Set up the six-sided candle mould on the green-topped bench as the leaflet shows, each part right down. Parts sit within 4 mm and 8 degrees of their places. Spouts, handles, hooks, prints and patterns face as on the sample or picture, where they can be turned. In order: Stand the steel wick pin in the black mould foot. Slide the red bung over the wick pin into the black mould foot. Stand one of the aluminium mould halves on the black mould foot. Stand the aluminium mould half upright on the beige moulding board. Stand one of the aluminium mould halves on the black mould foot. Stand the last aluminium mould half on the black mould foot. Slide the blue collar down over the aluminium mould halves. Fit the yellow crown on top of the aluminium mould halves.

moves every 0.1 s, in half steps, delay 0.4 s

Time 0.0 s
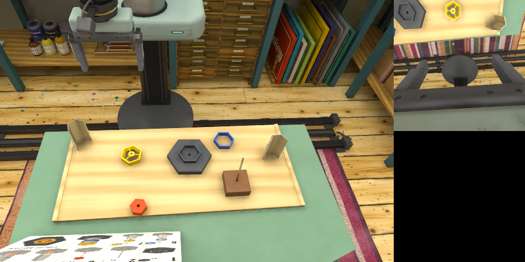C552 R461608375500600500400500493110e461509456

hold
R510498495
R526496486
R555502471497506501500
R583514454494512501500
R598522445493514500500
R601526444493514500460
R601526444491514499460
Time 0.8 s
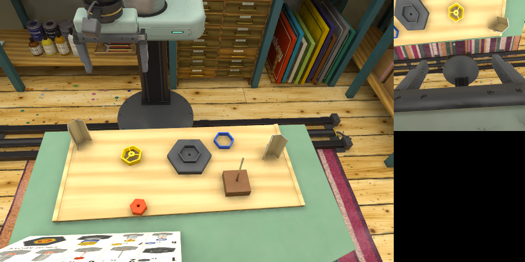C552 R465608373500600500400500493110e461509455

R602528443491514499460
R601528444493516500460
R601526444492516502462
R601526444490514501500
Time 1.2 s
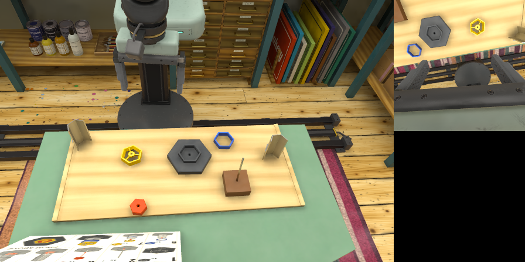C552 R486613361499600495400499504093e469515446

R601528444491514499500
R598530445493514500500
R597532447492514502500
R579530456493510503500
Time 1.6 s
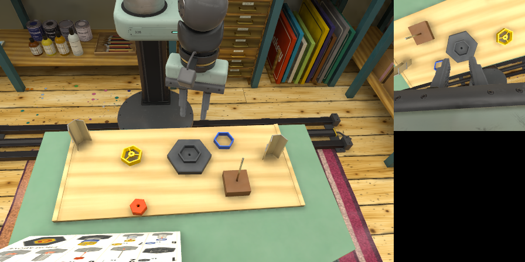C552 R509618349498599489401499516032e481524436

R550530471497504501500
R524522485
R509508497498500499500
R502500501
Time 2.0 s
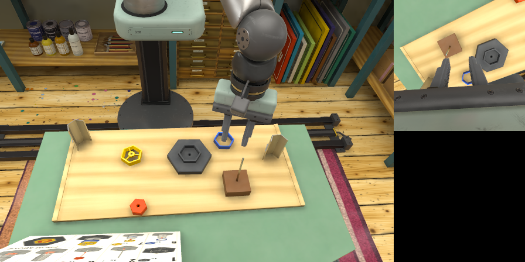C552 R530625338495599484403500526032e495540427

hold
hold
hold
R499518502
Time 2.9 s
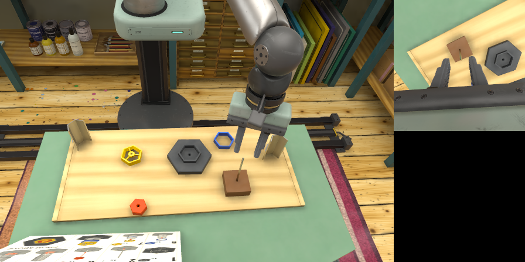C552 R535629335495598483404500527032e500548423

R500524500
hold
hold
R500500500500500500483
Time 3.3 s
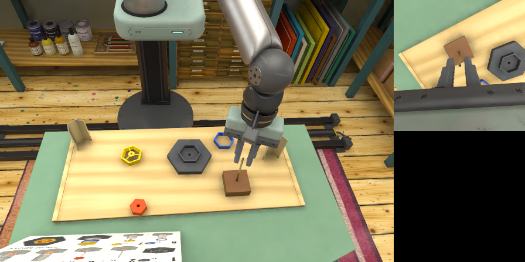C552 R535641335495598483404500527017e501551422

hold
hold
hold
hold
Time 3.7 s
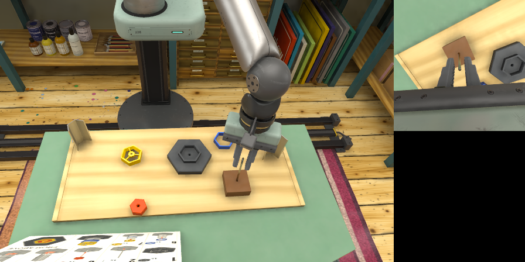C552 R535644335495598483404500527017e502553421

hold
R497482501
R497460501
R495438504
R489432510502504501500
R464438526502514501500
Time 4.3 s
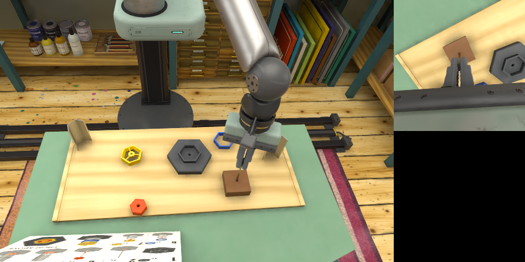C552 R535644335496598483404500527004e502553421

R435454544500522500500
R415474557500526500500
R409492562502528501500
R410512561503530499500
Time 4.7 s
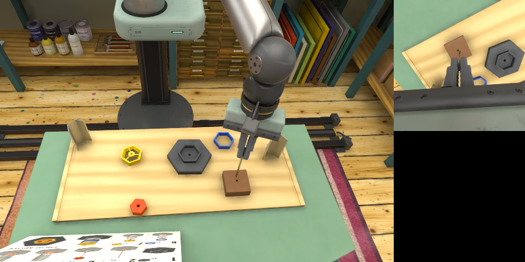C552 R534632336495599484404500528004e500547424

R422528554503528499500
R449538534502518501500
R478536515500508500500
R493522503
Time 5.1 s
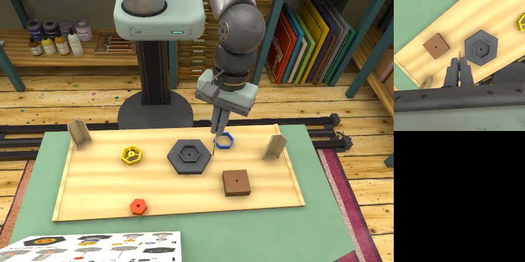C552 R517626348492599485411500546003e493530434

R497508501
hold
hold
hold
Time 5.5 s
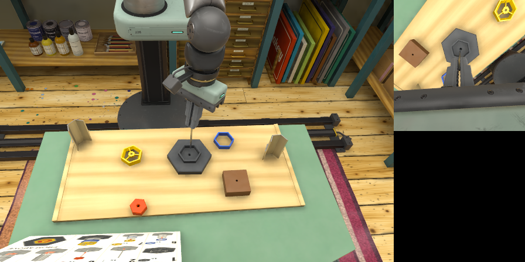C552 R505633355491599487419500558003e490526437

R502516501
R502530501
R501532498
R501528498
R500528500
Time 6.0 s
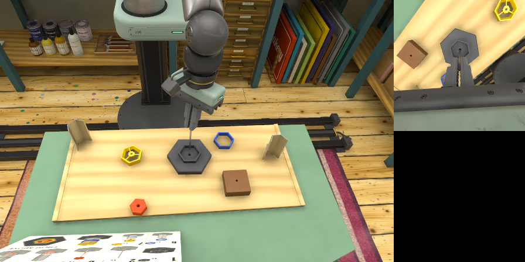C552 R505634356491599487419500558003e490527436

R500524500
R500514500501500498500
hold
hold
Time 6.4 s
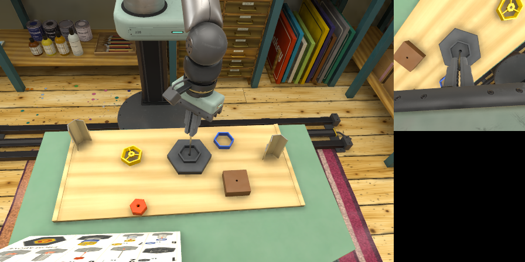C552 R505641355491599487419500558003e491530434

hold
R502504501500500500527
R502498501
R502482501
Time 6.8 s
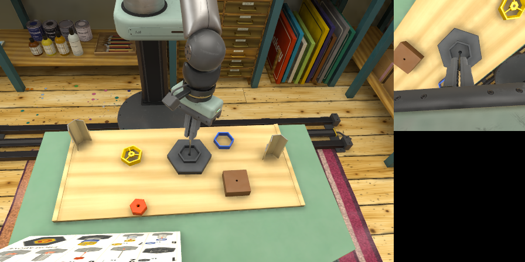C552 R505643355491599487419500558004e491531433

R500458500500502500500
R498436499503506499500
R495426497506510494500
R480442480513526487500
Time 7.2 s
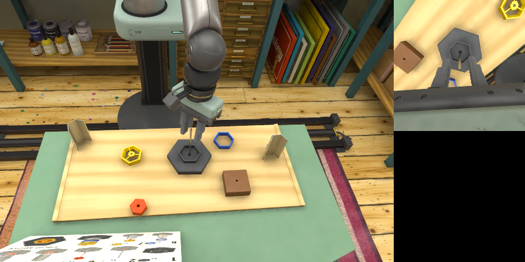C552 R505643356491599487419500558031e492531433

R464470460520542480500
R450510441524552475500
R444540432522556469528
R443558427518554469500
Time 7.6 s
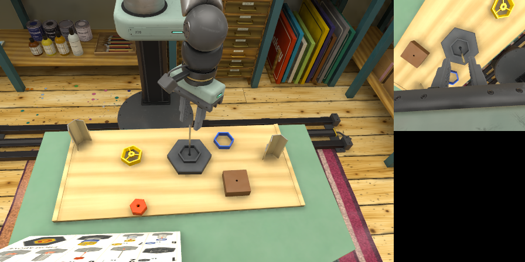C552 R504629355493599491423501564031e489526436

R443562427514550468500
R446564429509550468500
R447566427506550468500
R451572432503546471500
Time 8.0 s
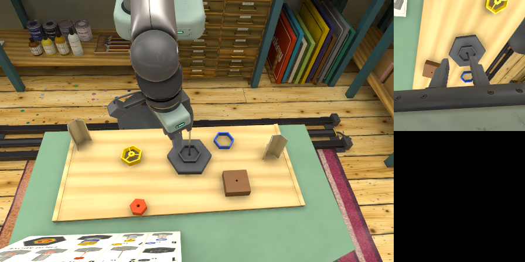C552 R493633342513599507454500589051e479537423

R457576441499538476500
R473566461499524483500
R489550481498514492500
R497526493498506496500
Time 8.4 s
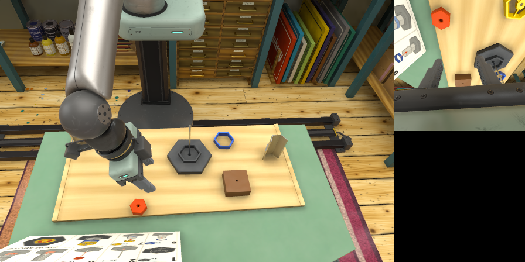C552 R482646326538592505489499599059e464558409

hold
R501502498
hold
R502504501499500502492
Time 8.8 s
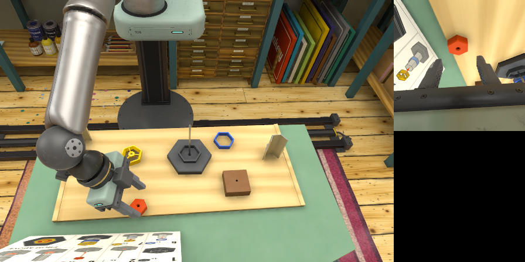C552 R477659319548588498506500600059e456574404

R502516501
R502528501500498500500
R501526498
R500514500
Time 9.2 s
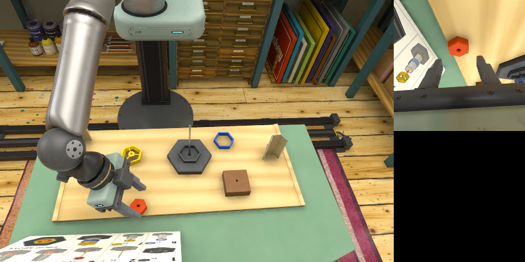C552 R477660318549587497506500600056e455575404

R500504500
hold
R500500500500500500474
hold
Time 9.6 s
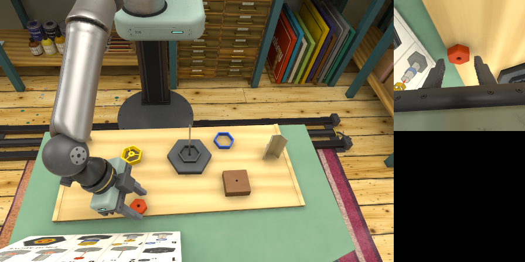C552 R477664318548587497505500600051e455578403

hold
hold
hold
hold
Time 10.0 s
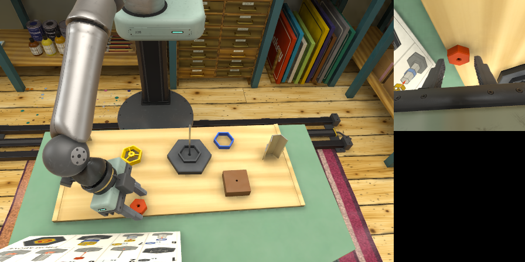C552 R477665319548587497505500600037e455578403

R502484501
R505466508
R515446531500498500500
R529434555500496500500
R538424573500494500500
R541424580502494501500
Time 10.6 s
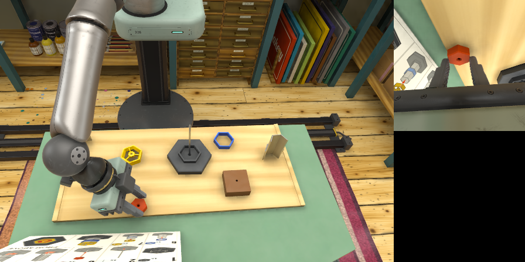C552 R477664319548587497505500600035e455577403

R542426582502492501500
R543426583503492499500
R542430582501494498500
R538438577500494500500
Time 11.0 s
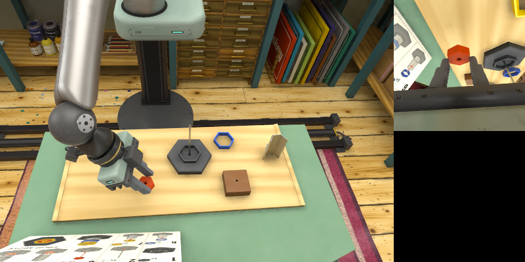C552 R483650329549587498503501600035e458556410

R528464556
R516490530
R507500512503498499500
hold
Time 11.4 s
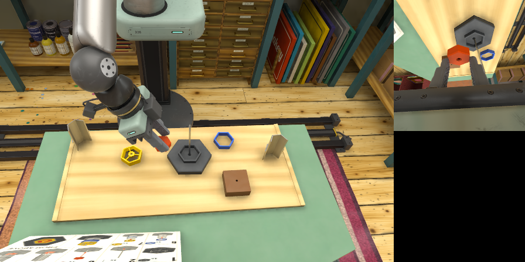C552 R492634347549587500498501600035e462534424

hold
hold
R521502504
R541502510
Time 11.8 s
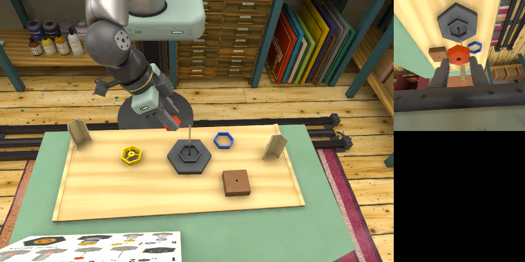C552 R496629356548588502496500600035e463527430

R552502512
R547502512
R529508507
R511514502
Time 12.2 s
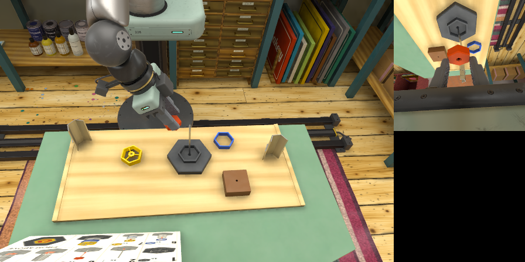C552 R496629356548587502496500600035e464527430

R499522497
R501528496
R502540489
R502556487
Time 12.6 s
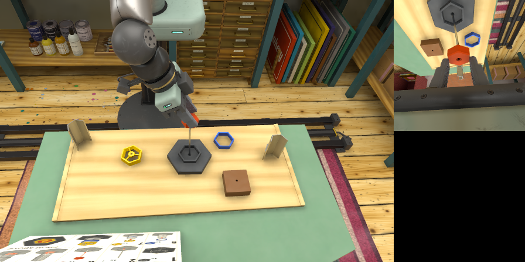C552 R507630359548588502496500600035e468527431

R502566489
R501568496
R500572500
R500572500
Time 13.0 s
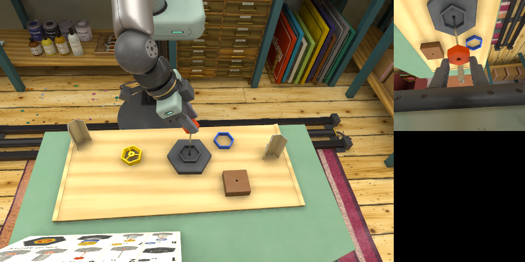C552 R507634358549587502496500600035e468530427

R499566502
R500558500
R502546501
R502534501
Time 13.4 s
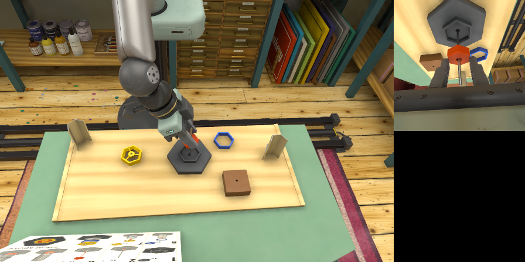C552 R507649356549587502496500600035e468537421

R502520501
hold
hold
R502506501
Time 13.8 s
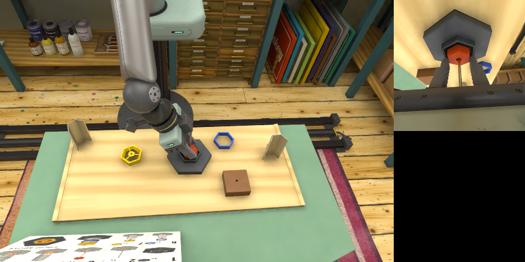C552 R507660356549587502496500600035e467544417

R502502501500500500515
R502500501
hold
hold
R497496501
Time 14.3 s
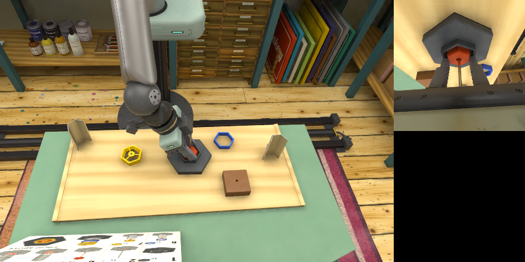C552 R507661356549587502496500600036e467544416

R488482500
R478466500
R467460502499498502500
R456462505499494504500
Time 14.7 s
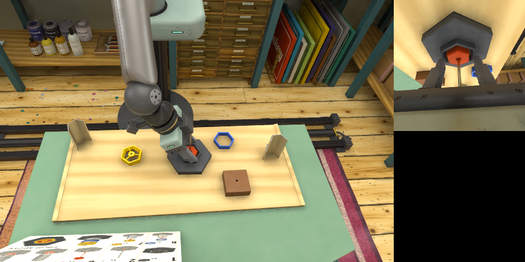C552 R508661356549587502496500600050e467544416

R426468511500480512500
R395474517497466519500
R379478521496460524500
R373478522494456524474
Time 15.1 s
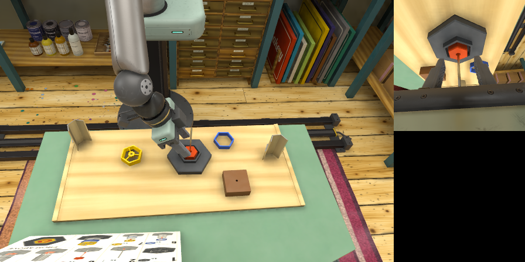C552 R502654356548588502495501600050e466540419

R373480522491454525500
R373480519490454527500
R374480518488454526500
R374480518486454522500
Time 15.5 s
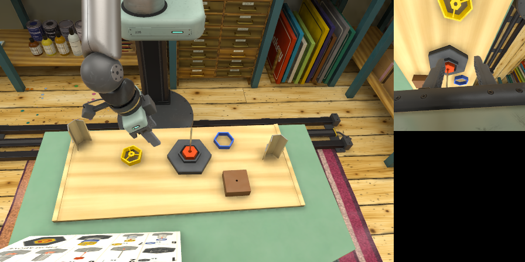C552 R479648360533594510470501595049e462535423

R376482517484456521500
R386486514484460518500
R417498510491474511500
R451508506497490505500
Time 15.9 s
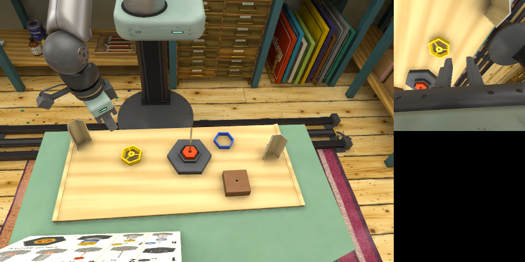C552 R451643364512599508439500579024e457529428

R480510501499498502500
hold
hold
hold
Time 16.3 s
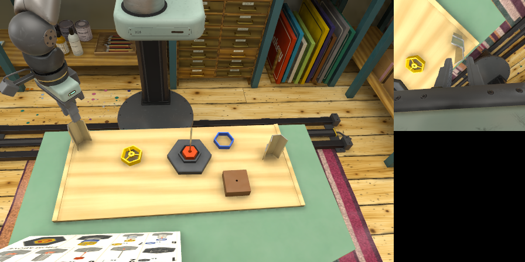C552 R429641367501600501421500562024e450525433

hold
R500510500500500500492
R500522500
R500534500
R502538501
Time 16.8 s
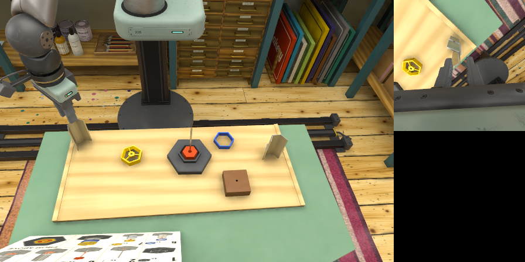C552 R428642367500600500421500562024e449525433

R502534501500502500500
R500526500
R500514500
R500504500
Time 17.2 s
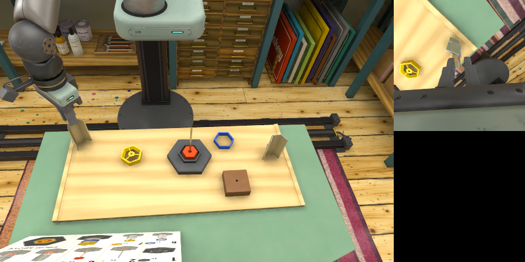C552 R428647367500600500421500562016e448527431

hold
R500500500500500500484
hold
hold
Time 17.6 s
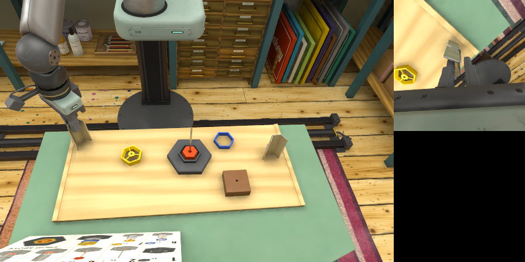C552 R428652367500600500422500562016e448530428

hold
hold
hold
R501486498500498500500
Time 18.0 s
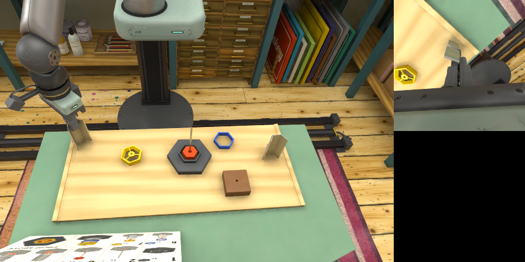C552 R428652367500600500422500562002e448530428

R509472497500494500500
R537468488500482500500
R566474476500466500500
R585480469500444500500
R591484467500426500500
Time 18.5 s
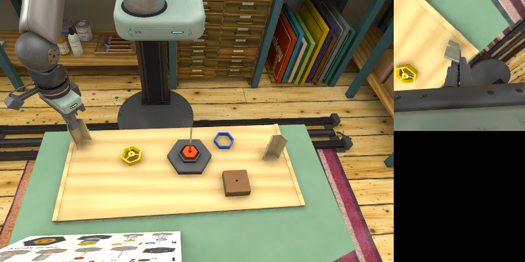C552 R428650367500600500421500561002e448530429

R597488465500418500500
R601488463500416500500e513512487
R597488465500418500500
R592490465498418499500
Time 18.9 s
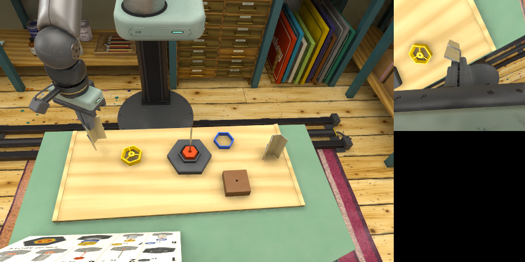C552 R443645362500600500405500532002e452528430

R594490466498418499500
R593490468500418500500
R594488466500418500500
R593490468500418500500
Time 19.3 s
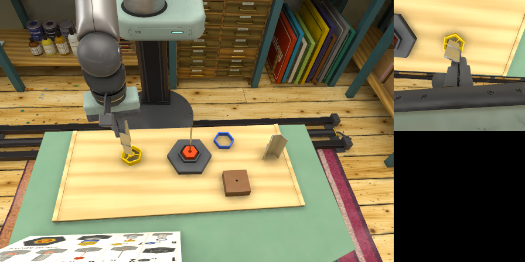C552 R465642354499600500405500469002e456530427

R590494473500416500500
R581498482500420500500
R572508499500432500500
R559516515498448499500
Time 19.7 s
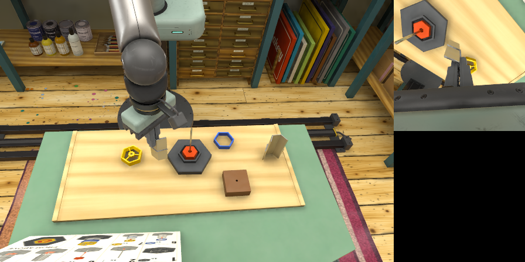C552 R483640348500600500435500424002e461535422

R534516525498468499500
R510510528500486500500
R500504519
hold
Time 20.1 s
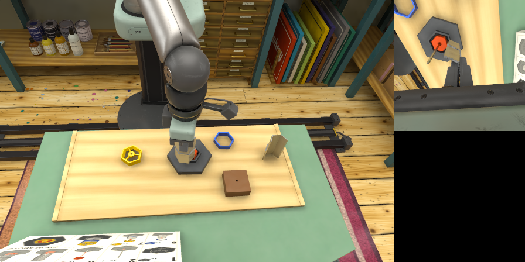C552 R503641345499600500494500400002e466542418

hold
hold
R499504504
R497508508
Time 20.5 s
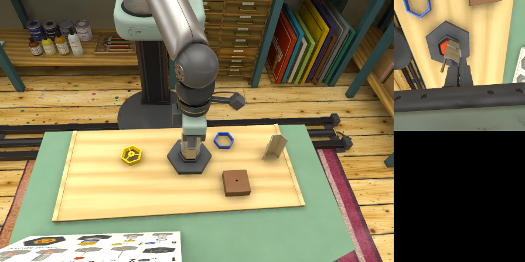C552 R506643349500600499504500400002e467541419

R498514506
R499520502
R502524501
R500522500
hold
